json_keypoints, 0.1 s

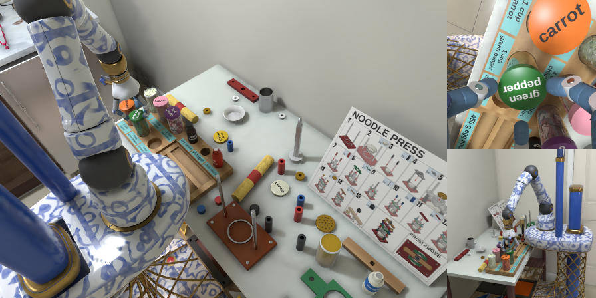R 253 345 140, 1 0 -100, 100 -8 1, 57, tips 0 -36 146, 32 19 146, -31 18 146. Base. Camera 41 -524 878, 34 54 -77, 77 -63 -10
{"arm": {"points": [251.9, 345.0, 260.0, 214.5, 348.6, 139.6, 291.4, 342.2, 140.3], "thumb": [0.0, -36.4, 146.0], "index": [32.4, 18.8, 146.1], "middle": [-31.1, 17.9, 145.9]}, "base": [0.0, 0.0, 0.000]}

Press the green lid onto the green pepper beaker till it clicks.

{"arm": {"points": [263.9, 307.5, 281.7, 222.8, 311.3, 161.4, 307.0, 304.2, 162.1], "thumb": [0.0, -39.6, 145.9], "index": [35.4, 19.8, 146.1], "middle": [-34.5, 20.5, 145.8]}, "base": [0.0, 0.1, 0.000]}
